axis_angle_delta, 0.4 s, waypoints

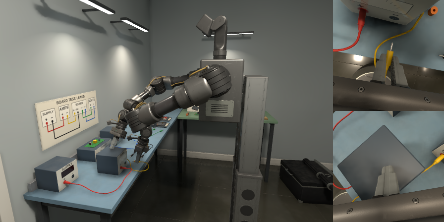R 671 -9 135, 27 46 -85, 86 -50 1, 0. L 509 -17 59, 29 -1 -96, -2 -100 0, 11. Base. Camera 75 1040 630, 22 -95 -22, -97 -23 -1

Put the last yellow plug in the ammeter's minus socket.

right position: 0.0 0.0 -0.7; rotation: -0.73 0.67 -0.11 0.5
left position: 1.0 -0.3 -1.3; rotation: -0.03 -0.40 0.92 0.7; gripper: 0.0
base: 0.0 0.0 0.0
